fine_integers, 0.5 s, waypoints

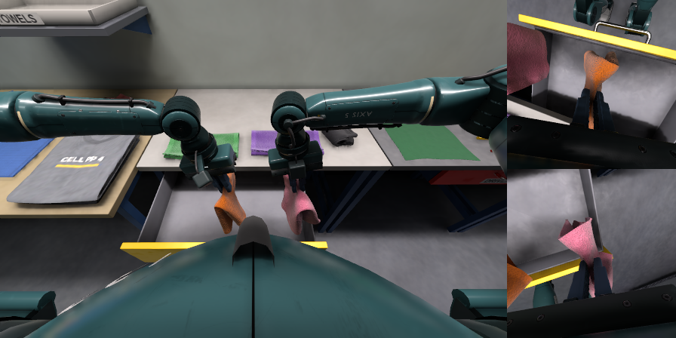R 373 -115 918, -12 -24 -96, 3 -97 24, 9. L 371 73 919, -4 -25 -97, -1 97 -25, 8. Base. Head 0 50. Camera 106 0 1306, 64 0 -77, 0 -100 0
37278,-11507,91847,28912,181,-1732,908,37060,7339,91869,97,-30813,3840,805,0,0,0,-7,8720

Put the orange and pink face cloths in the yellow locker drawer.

37333,-8760,78181,28650,195,-1750,566,37143,10115,78224,67,-30806,4282,443,0,-14,0,-7,8712
